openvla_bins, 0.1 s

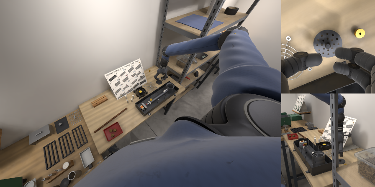R 234 -168 1122, 0 58 82, 99 -10 7, 20, tips 0 -22 158, 15 21 160, -15 21 160. Base. Head -24 55. Camera 1726, 0 -57 -82

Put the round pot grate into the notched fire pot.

128 132 134 128 128 128 34 128 128 128 128 128 128 128 128 128 128 128 128 128 128
